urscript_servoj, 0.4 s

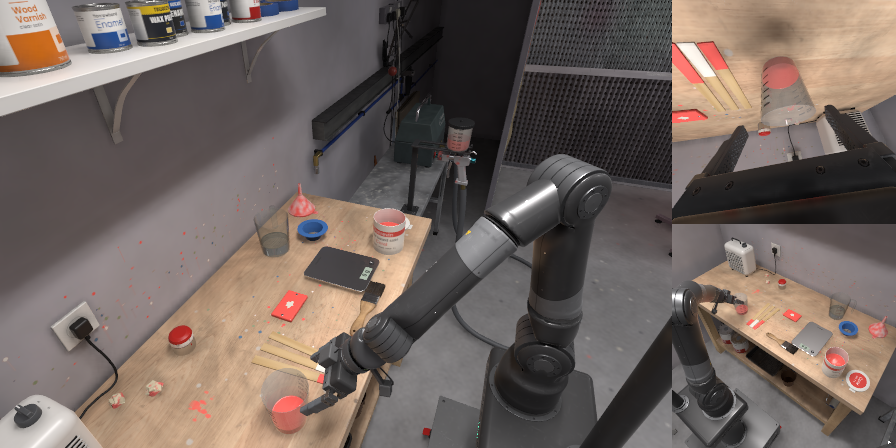R joints 0 6 43 125 -63 22 78, 498 308 147, 64 20 -74, -29 96 0, 110. Camera 244 702 876, 35 -74 -58, -91 -40 -3
servoj([0.0083, 0.0983, 0.7581, 2.1883, -1.1055, 0.3925, 1.3700])
rq_move(0)

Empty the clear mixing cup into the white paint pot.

servoj([-0.0910, 0.2706, 0.6703, 2.1488, -1.4699, 0.4225, 1.6820])
rq_move(9)
